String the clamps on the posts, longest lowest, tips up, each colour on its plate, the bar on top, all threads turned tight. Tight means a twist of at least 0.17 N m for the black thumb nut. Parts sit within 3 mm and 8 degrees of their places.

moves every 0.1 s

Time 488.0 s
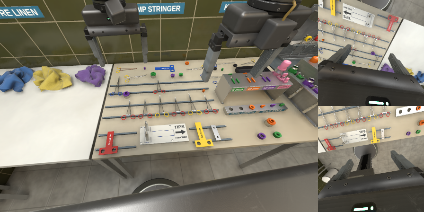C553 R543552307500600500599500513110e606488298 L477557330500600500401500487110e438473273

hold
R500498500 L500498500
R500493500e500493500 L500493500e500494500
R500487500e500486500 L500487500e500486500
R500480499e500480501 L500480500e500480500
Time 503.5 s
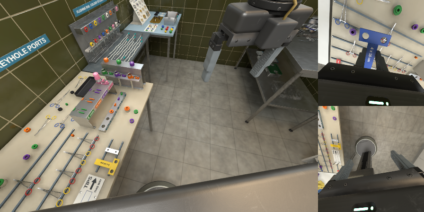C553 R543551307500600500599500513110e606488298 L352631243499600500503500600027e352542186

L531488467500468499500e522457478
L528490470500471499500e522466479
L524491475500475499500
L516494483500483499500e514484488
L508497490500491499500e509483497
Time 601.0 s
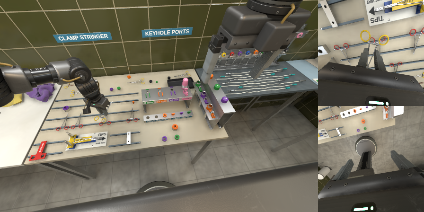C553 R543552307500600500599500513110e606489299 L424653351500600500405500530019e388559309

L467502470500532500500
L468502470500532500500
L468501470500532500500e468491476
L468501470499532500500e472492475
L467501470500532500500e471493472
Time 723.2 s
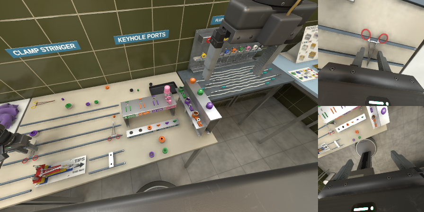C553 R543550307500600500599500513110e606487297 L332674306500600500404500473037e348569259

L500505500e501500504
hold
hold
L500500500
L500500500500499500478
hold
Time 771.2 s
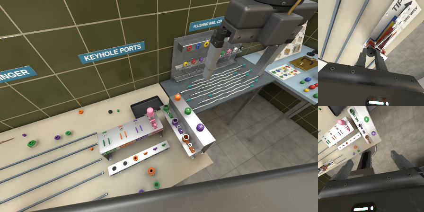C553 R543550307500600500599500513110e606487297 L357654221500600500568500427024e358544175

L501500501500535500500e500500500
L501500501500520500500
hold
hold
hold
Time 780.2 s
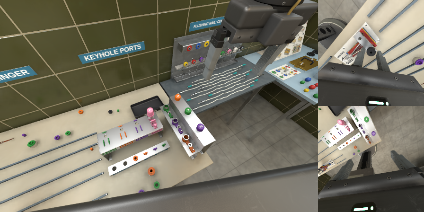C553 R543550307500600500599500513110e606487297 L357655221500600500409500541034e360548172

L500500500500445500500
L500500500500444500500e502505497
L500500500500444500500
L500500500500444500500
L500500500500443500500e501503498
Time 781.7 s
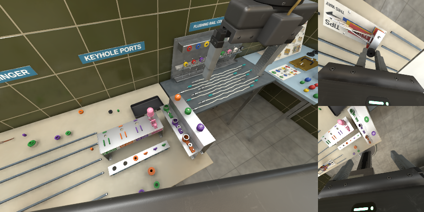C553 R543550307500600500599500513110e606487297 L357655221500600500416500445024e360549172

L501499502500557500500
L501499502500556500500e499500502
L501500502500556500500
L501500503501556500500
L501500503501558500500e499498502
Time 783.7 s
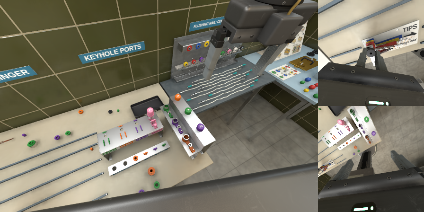C553 R543550307500600500599500513110e606487297 L357655221500600500597500476024e359545175

L501499501500557499500
L501499501500555499500e499498502
L501499501500546500500
L501499501500535500500
L501499501500520500500
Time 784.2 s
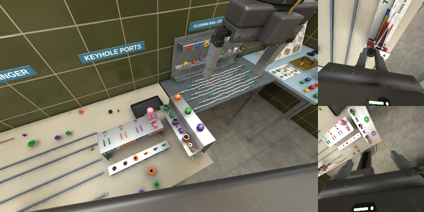C553 R543550307500600500599500513110e606487297 L357655221500600500554500416024e358543176

L501499501500508500500
hold
hold
L501499501500487500510
L501499501500473500500e501502497
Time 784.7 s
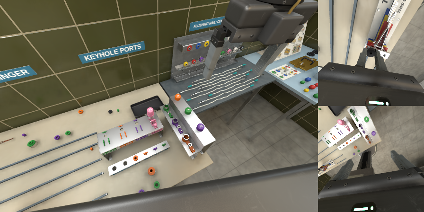C553 R543550307500600500599500513110e606487297 L357655221500600500557500418030e358543176

L501499501501459500500
L500500500500450500500e501504498
L500500499500445500500
L499500500500444500500e501503498
L500500500500444500500
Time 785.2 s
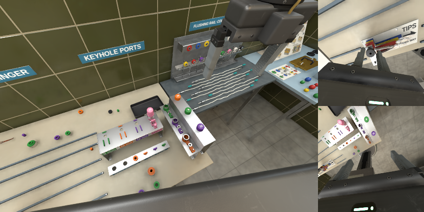C553 R543549307500600500599500513110e606487297 L357655221500600500600500494034e358544175

L500500500500444500500e501503498
L500500500500444500500
L500500500500444500500e501503498
L500500500500445500500
L500500500500445500500e502503496
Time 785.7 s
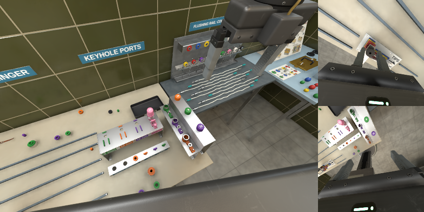C553 R543550307500600500599500513110e606487297 L357655221500600500560500580034e359546174

L500500500500444500500
L501500500500444500500e502502496
L501500500500445500500
L500500500500444500500e501502498
L500500500499444500500e501504497
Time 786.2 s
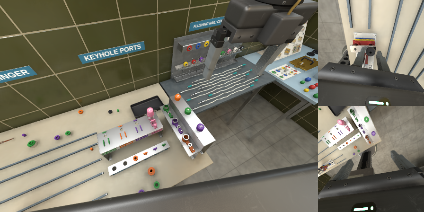C553 R543550307500600500599500513110e606487297 L357655221500600500465500594034e359547173

L500500500500445500500
L500500500500445500500
L500499499500444500500e501502499
L500499500500444500500
L500500500500444500500e501504498
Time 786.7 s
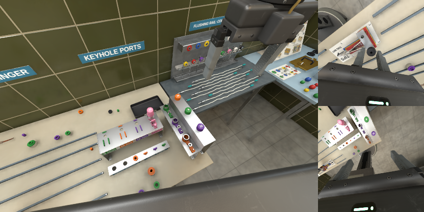C553 R543549307500600500599500513110e606487297 L357654221500600500405500533034e360548172

L500500500500444500500
L500500500500444500500e501503498
L501500500500444500500
L501500500500446500500e501503498
L500500500500454500500
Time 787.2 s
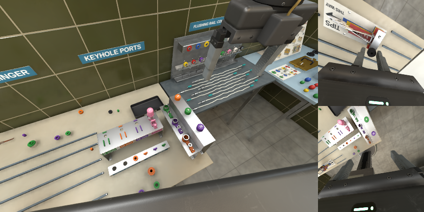C553 R543550307500600500599500513110e606487297 L357655221500600500426500432034e360550171

L500500500500468500485
L500500500500493500500
L500499500500517500500e501502499
L500500500500537500500
L501500502501549499500
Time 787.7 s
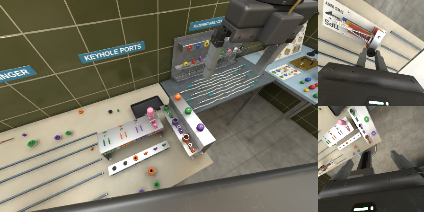C553 R543550307500600500599500513110e606487297 L357655221499600500417499445024e361550172

L501500502501555499500e499498502
L501499502500555500500
L501499502500555500500e499500502
L501500502500556500500
L501500502501556499500
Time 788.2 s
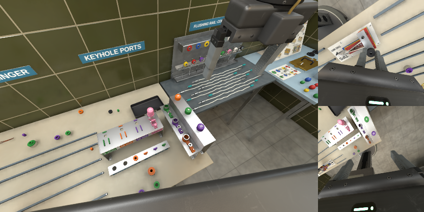C553 R543550307500600500599500513110e606487297 L357655221500600500404500528024e360549172

L502500502501556499500e499498502
L502500502500555500500
L502500502500555500500e499498501
L502500502500556499500
L502500502500555499500e499499501
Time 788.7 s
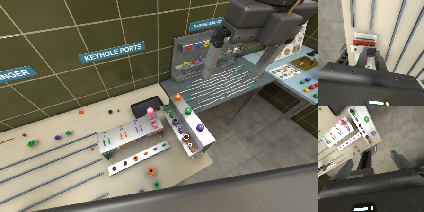C553 R543550307500600500599500513110e606487297 L356655221500600500479500598024e359547173

L502500502500555499500
L502500502500555500500e499498501
L502500501500556500500
L502499501500556499500e500499500
L502499501500556499500
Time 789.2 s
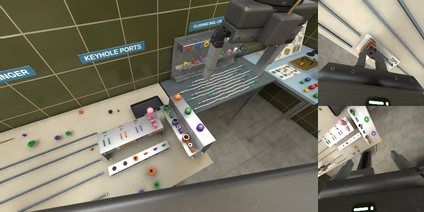C553 R543550307500600500599500513110e606487297 L357655221500600499568500573024e359546174

L502500501500555499500
L502499501500556500500e499499502
L502499501500554500500
L500500501500486500500
hold
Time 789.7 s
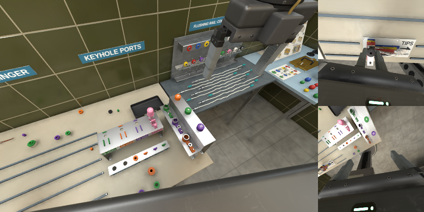C553 R543550307500600500599500513110e606487297 L356655221500600499593501536024e358545175

hold
hold
hold
L501500500500501500490
hold
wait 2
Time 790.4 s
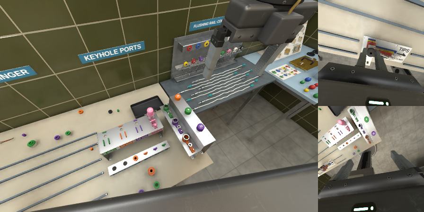C553 R543550307500600500599500513110e606487297 L356655221500600499590501544024e358545175

hold
hold
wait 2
L501500500500501500500
L501500500500504500500
L501500500500507500500
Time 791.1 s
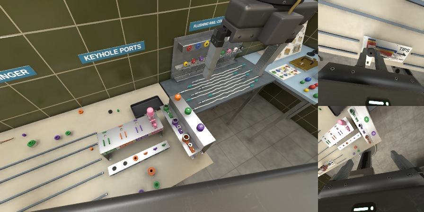C553 R543550307500600500599500513110e606487297 L356655221500600499591501542023e358545175

L501500500500508500500
L501500500500507500500
hold
hold
L501500500500507500500
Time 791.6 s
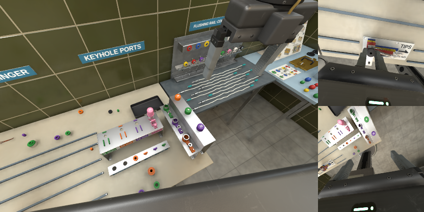C553 R543550307500600500599500513110e606487297 L356655221499600499594501534023e358544175

L501500500500513500500
L501500500500515500500
L501500500500512500500e501502498
L501500500500508500500
hold
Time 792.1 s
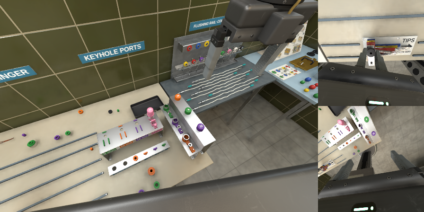C553 R543549307500600500599500513110e606487297 L356655221499600499599501516023e358545175

hold
L500500500500504500500
L500500500500507500500
L500500500500508500500
L500500500500507500500
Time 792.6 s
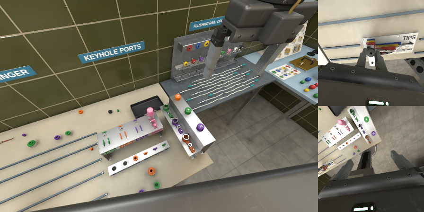C553 R543549307500600500599500513110e606487297 L356655221499600499600501508023e358544175

hold
hold
hold
L500500500500503500500
L500500500500504500500
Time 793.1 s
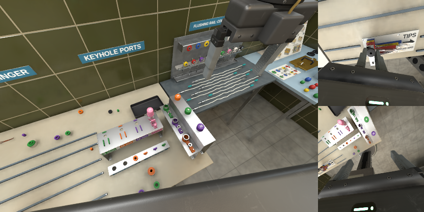C553 R543549307500600500599500513110e606487297 L356655221499600499600501503023e358544175

L500500500500505500500
L500500500500504500500
hold
hold
L500500500500501500513
hold
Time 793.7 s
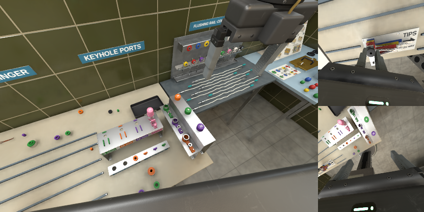C553 R543549307500600500599500513110e606487297 L356655221499600499600501500023e358544175

hold
hold
hold
hold
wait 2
L501493501500500500506
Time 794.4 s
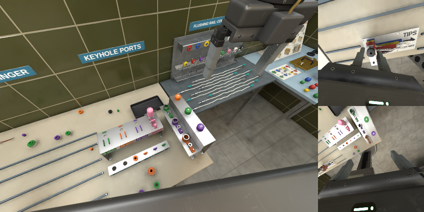C553 R543549307500600500599500513110e606487297 L356655221499600499600501499036e358544175

L502487504500500500512
L506483513
L512484526500501499509
L518490541e479509533
L522498552499501500500e471519548
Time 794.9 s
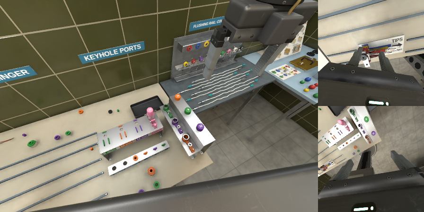C553 R543550307500600500599500513110e605487297 L361648231500600500600500498049e354543182

L524501560
L526502563500501500500
L527501564500501500503
L528501563500501500500
L529500564500501500500
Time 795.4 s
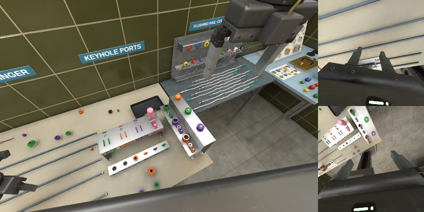C553 R543550307500600500599500513110e606487297 L376649266500600499600500497052e342557218

L528500565500501500500
L528501565500502500500e506514578
L528502564e512502576
L528500564501501500503e519489576
L528500563500501500500e524483572
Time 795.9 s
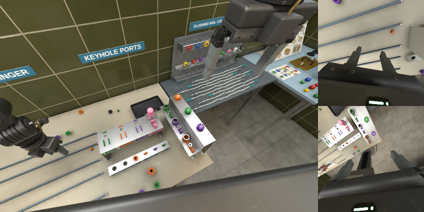C553 R543550307500600500599500513110e606487297 L391649299500600499600500494055e347562258

L527500563e529479568
L526500564500501500500e533486562
L526500564501501500500e535493555
L527501563501502500500
L528501564501502500503
